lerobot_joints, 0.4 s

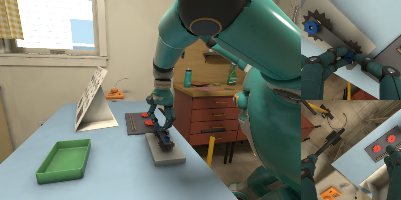R joints 135 64 -67 86 116 -115 -29, 478 -167 341, 0 0 -100, 0 100 0, 126, tips 0 -75 146, 12 74 147, -12 74 147. L joints 131 80 -107 122 -78 70 48, 435 223 73, 1 0 -100, 96 -26 1, 12, tips 0 15 143, 12 -14 146, -12 -14 144. Torso joints 400. Base. Camera 253 725 318, 40 -88 -26, -91 -42 3
{"right_j1.pos": 135.1, "right_j2.pos": 63.7, "right_j3.pos": -67.2, "right_j4.pos": 86.5, "right_j5.pos": 115.6, "right_j6.pos": -114.8, "right_j7.pos": -29.2, "right_grip.pos": 100, "right_thumb_x.pos": 0.0, "right_thumb_y.pos": -74.9, "right_thumb_z.pos": 145.6, "right_index_x.pos": 11.5, "right_index_y.pos": 73.6, "right_index_z.pos": 146.7, "right_middle_x.pos": -11.5, "right_middle_y.pos": 73.6, "right_middle_z.pos": 146.7, "left_j1.pos": 131.2, "left_j2.pos": 80.1, "left_j3.pos": -107.4, "left_j4.pos": 122.1, "left_j5.pos": -77.5, "left_j6.pos": 70.0, "left_j7.pos": 48.0, "left_grip.pos": 10, "left_thumb_x.pos": 0.0, "left_thumb_y.pos": 15.3, "left_thumb_z.pos": 142.5, "left_index_x.pos": 11.5, "left_index_y.pos": -14.3, "left_index_z.pos": 145.8, "left_middle_x.pos": -11.5, "left_middle_y.pos": -14.1, "left_middle_z.pos": 144.3, "t1.pos": 400.1, "forward.pos": 0.0, "left.pos": 0.0, "turn_left.pos": 0.0}

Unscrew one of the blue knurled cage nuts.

{"right_j1.pos": 134.9, "right_j2.pos": 63.7, "right_j3.pos": -67.3, "right_j4.pos": 86.5, "right_j5.pos": 115.5, "right_j6.pos": -114.7, "right_j7.pos": -29.3, "right_grip.pos": 100, "right_thumb_x.pos": 0.0, "right_thumb_y.pos": -74.9, "right_thumb_z.pos": 145.6, "right_index_x.pos": 11.5, "right_index_y.pos": 73.6, "right_index_z.pos": 146.8, "right_middle_x.pos": -11.5, "right_middle_y.pos": 73.6, "right_middle_z.pos": 146.8, "left_j1.pos": 127.5, "left_j2.pos": 80.4, "left_j3.pos": -102.9, "left_j4.pos": 122.1, "left_j5.pos": -77.9, "left_j6.pos": 71.6, "left_j7.pos": -6.2, "left_grip.pos": 0, "left_thumb_x.pos": 0.0, "left_thumb_y.pos": 13.3, "left_thumb_z.pos": 142.5, "left_index_x.pos": 11.5, "left_index_y.pos": -9.9, "left_index_z.pos": 144.7, "left_middle_x.pos": -11.5, "left_middle_y.pos": -13.7, "left_middle_z.pos": 144.4, "t1.pos": 400.8, "forward.pos": -0.1, "left.pos": -0.1, "turn_left.pos": 0.0}
